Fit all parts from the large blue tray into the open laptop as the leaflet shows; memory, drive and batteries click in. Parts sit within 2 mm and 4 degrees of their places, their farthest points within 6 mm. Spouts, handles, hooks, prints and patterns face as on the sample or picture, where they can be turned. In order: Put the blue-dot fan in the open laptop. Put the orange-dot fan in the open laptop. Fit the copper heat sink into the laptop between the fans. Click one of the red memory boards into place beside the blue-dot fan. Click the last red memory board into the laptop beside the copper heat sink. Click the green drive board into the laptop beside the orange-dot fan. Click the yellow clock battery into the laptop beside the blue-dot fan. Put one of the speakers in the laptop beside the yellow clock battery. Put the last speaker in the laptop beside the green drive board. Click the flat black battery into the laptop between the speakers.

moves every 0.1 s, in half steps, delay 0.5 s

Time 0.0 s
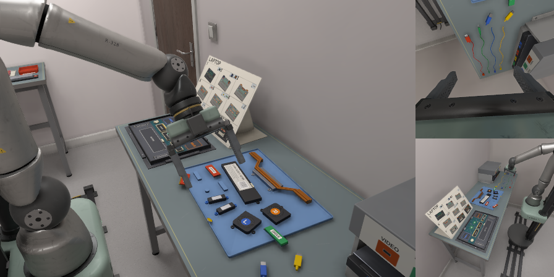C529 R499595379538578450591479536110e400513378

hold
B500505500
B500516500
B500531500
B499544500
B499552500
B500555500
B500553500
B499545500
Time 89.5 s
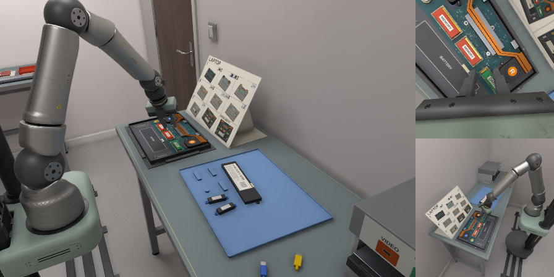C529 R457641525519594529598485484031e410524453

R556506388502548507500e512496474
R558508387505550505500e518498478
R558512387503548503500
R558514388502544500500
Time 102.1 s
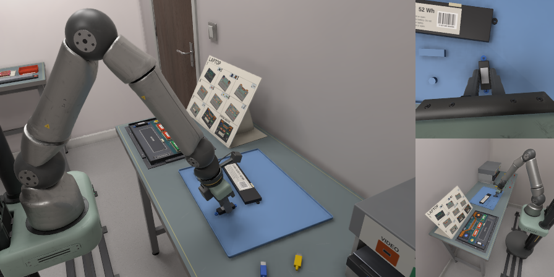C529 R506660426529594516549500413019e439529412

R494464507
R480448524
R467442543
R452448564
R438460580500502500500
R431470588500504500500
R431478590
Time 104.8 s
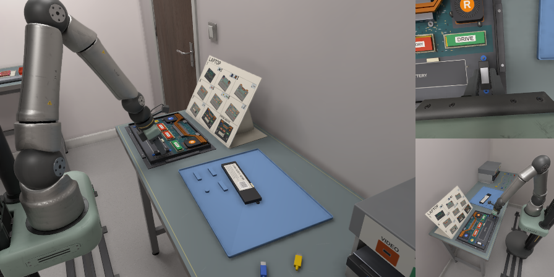C529 R449655503530594514543500410019e396524459

R500510500500500498500
R500508500
hold
R500502500
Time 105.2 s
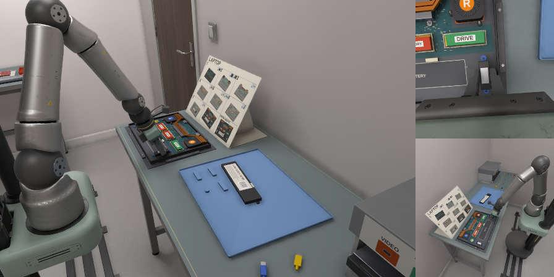C529 R449657503530594514543500410019e397525460

hold
hold
R500502500500500500510
R500500500500500500507
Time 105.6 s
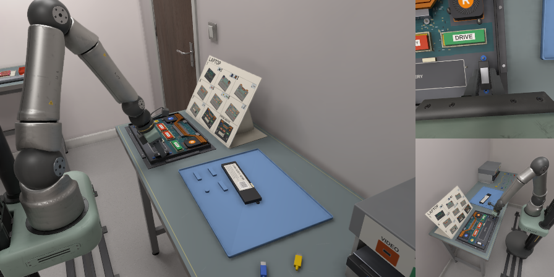C529 R449658503530594514543500410019e396526462

hold
hold
hold
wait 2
R502482499
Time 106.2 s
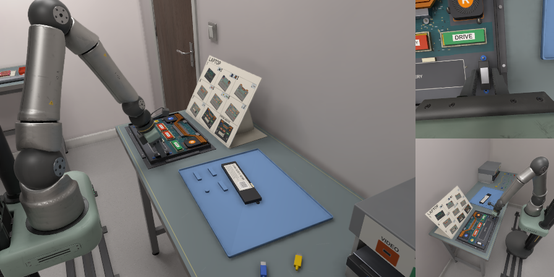C529 R449658503530594514543500410026e397526462

R509464496
R527456484501494502500
R550458471501486504540
R570468459499474504540e554484439
R575478454498460501524e556492448
R582484450491448496500e554496455
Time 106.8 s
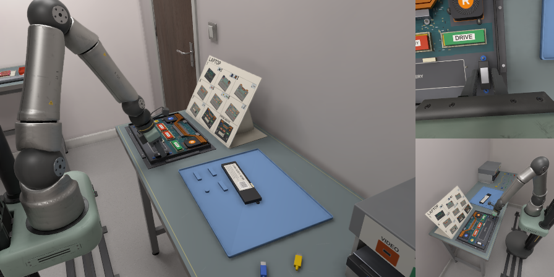C529 R449657503530594514543500410026e396525461

R592488442485440486500
R597494441480436481500
R599498440478436480500
R597502441479434483500
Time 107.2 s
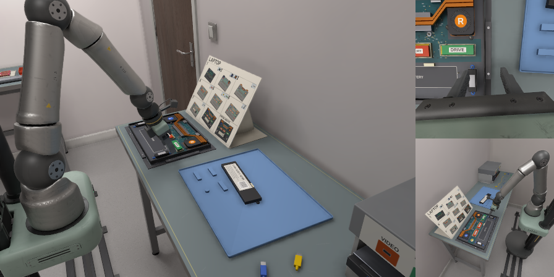C529 R459648497526595518553501415066e404521448

R596504443480434489500
R589506445487438501500e578526449
R580510451499444514500e587536437
R575512454507450524500
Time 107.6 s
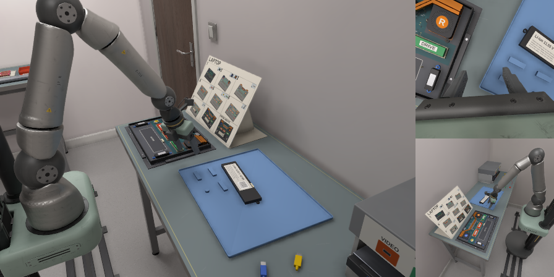C529 R481645483526595518587485452068e419522437

R574516456515456532500
R566524458518468529500
R549532469512482517500
R527528484504492507500
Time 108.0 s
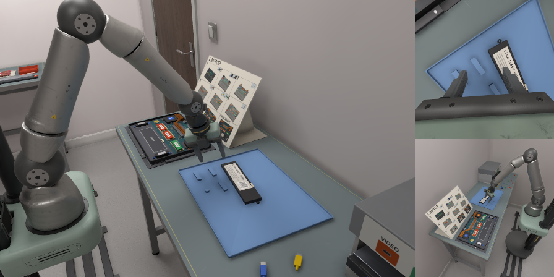C529 R499646472522596518597478495068e431525429

R510516494
hold
hold
hold
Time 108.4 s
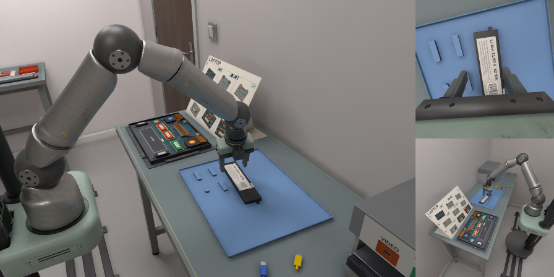C529 R516651461492595532596499527068e456543412

R500516500
R500532502
R500532502
R500522500
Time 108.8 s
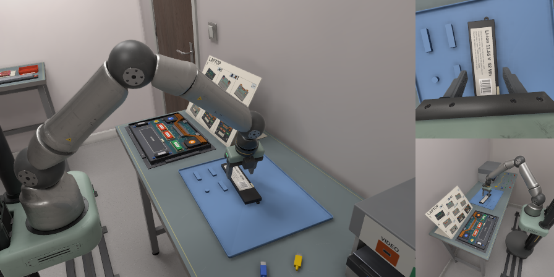C529 R518654459490594532596500530068e457545411

hold
hold
R500500500500500500477
hold
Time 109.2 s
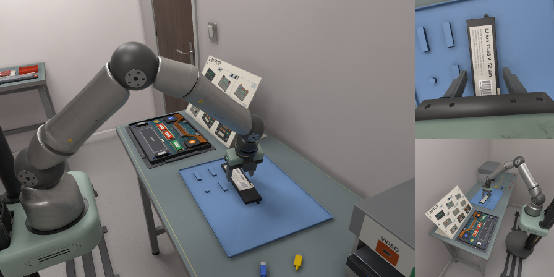C529 R518657460490594532596500529068e459546411

hold
hold
hold
hold
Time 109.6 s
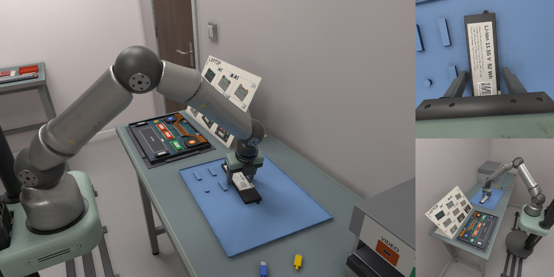C529 R518660460490594532596500529067e460548411

R498482501
R492462506
R472444524
R450438544
R432444562500498500500
R419456571500496500500
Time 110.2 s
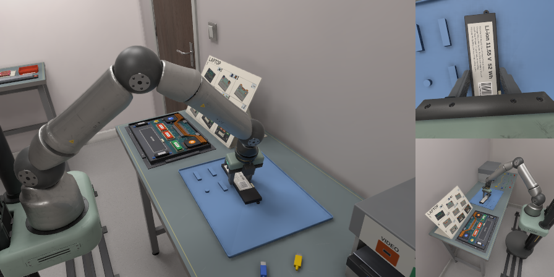C529 R518660460490594532596500529055e460548411

R413468578500494500500
R411476579500494500500
R409484579500494502500
R408488581500494502500
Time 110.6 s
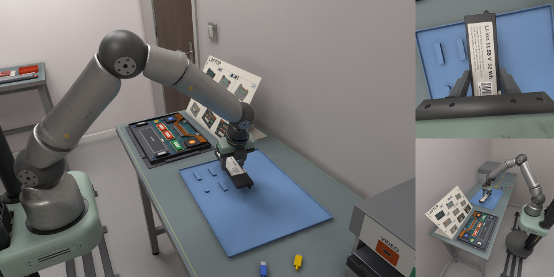C529 R508646469490594532595500530055e450537415

R410492581502494500500
R408494581502494500500
R409500579500496500500
R410504581500496500500
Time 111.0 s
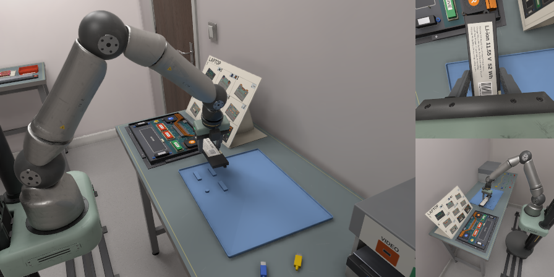C529 R489641487489594532594500534055e440530423

R408506581500494500500
R409510579500494500500
R411518579500494500500
R413524578
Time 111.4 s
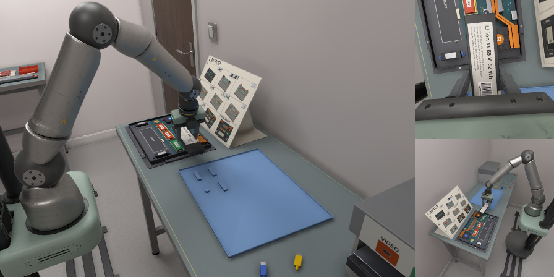C529 R471640503487594531593500537055e435528429

R419532571500496500500
R430542561
R453546542
R476540521
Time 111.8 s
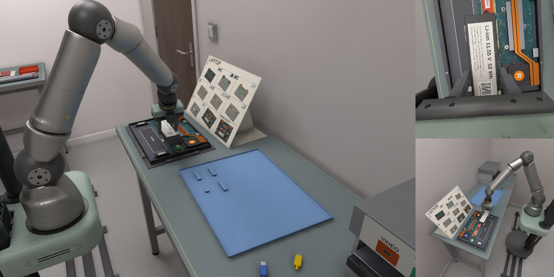C529 R451642521486594530591500541055e430527439

R492522506
R500508500
hold
hold
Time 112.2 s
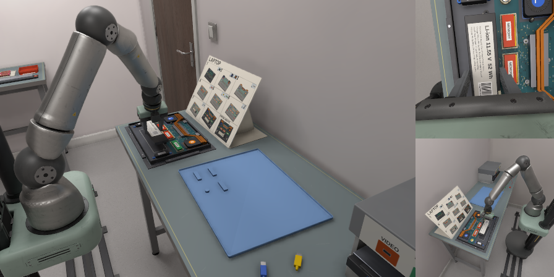C529 R434650537486594530590500543055e428532454

R500504500
R500508500
R500512500
R500512500
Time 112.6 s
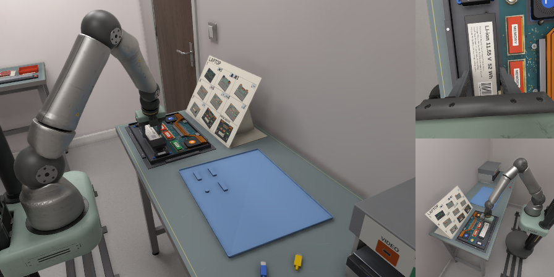C529 R433655538486594530590500543055e429535458

R500510500
R500508500
R500506500
R500504498500500500500
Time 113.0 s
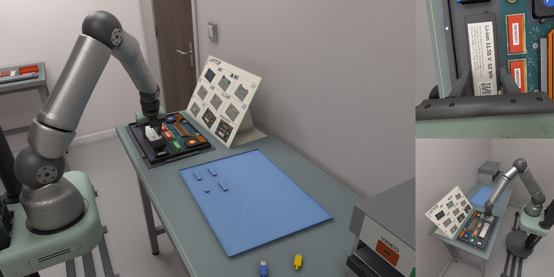C529 R433656538486594530590500543055e430535459

hold
hold
R500508500
R500512502
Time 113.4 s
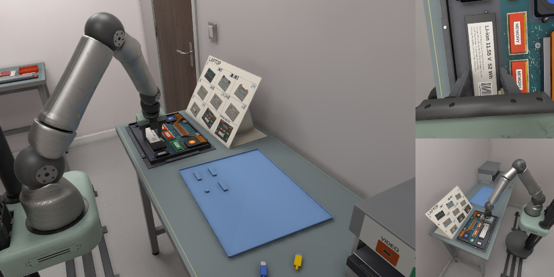C529 R433658538485594531590500543055e431537460

R500518502
R500520502
R500520502
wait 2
R500512502
R500506500
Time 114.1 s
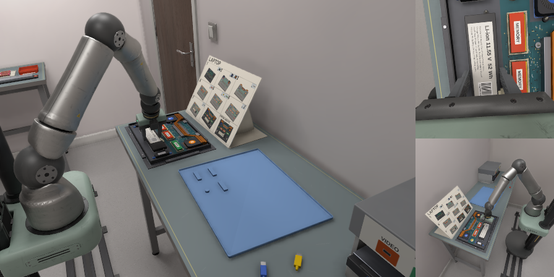C529 R433658538485594531590500543055e431537460

R500500500
R500496500
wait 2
R500498500500500500510
R500498500500500500507
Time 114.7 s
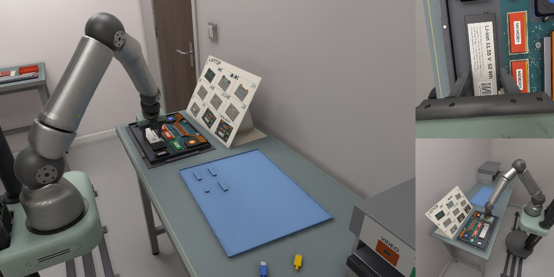C529 R433658538485594531590500543055e431537459

hold
hold
R500502500
hold
hold
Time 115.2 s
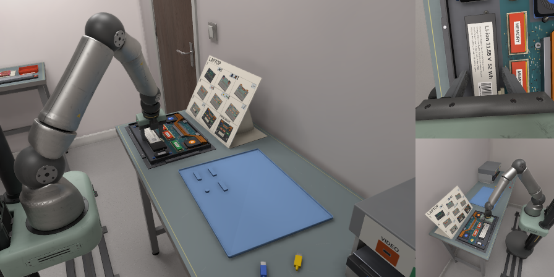C529 R433658538485594531590500543063e431536459

hold
R500484500
R500464500500502498528e474478488
R500440498500508492500
R498420500500514484500
R499404498498526481500
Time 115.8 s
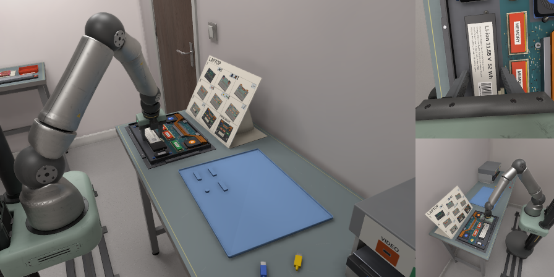C529 R433658538485594531590500543062e431537460

R497396497500534484500
R495404497501532488500
R495418495502528492500
R497442495501518496500
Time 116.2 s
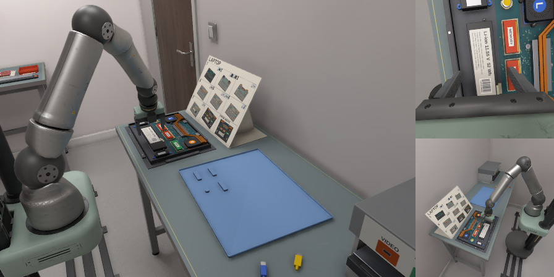C529 R433648538491595531592496539090e425532457

R495466495500508498500
R497496497500504498500
R495516497500502498500
hold
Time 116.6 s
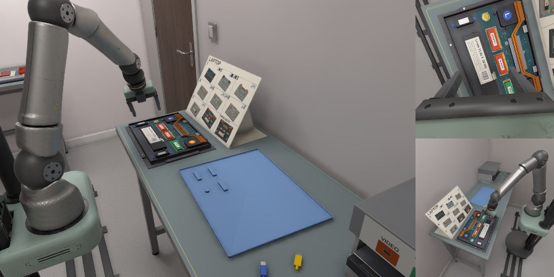C529 R432624537510594531598485514090e402520446

R500506500
hold
R500500500
hold
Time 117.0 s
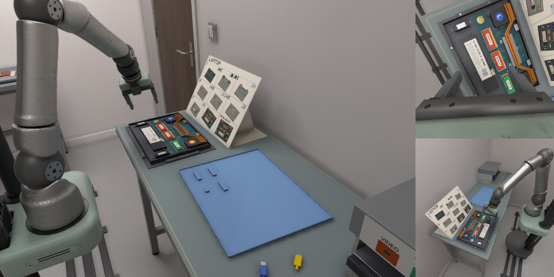C529 R431622536513594531598483510090e400519444

hold
hold
hold
hold
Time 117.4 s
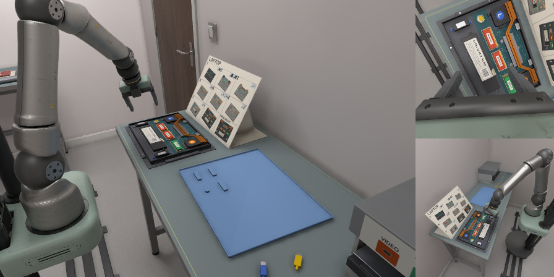C529 R431622536513594531598483510090e400519445

hold
hold
hold
hold
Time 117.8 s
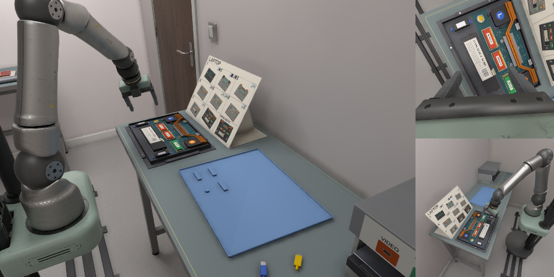C529 R431622536513594531598483510090e400519445

hold
hold
hold
hold
